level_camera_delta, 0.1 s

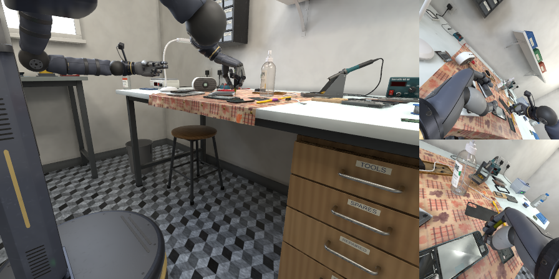R 101 41 880, 17 98 11, 98 -16 -9, 4, tips 15 37 124, 24 56 126, 6 55 125, -10 40 59, -21 40 53. L -229 -49 1072, 85 0 -53, -53 0 -85, 35, tips 15 -22 124, 24 -72 125, 6 -72 125, -10 -40 66, -22 -39 59. Base. Camera 856, 0 29 96, 100 0 0

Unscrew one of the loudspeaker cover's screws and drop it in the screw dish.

R500500500499500501496t501510497i498493497m500496498r500501499l500500499 L501501501500500500499t500500500i500500500m500500500r500500500l500500499 B500500500
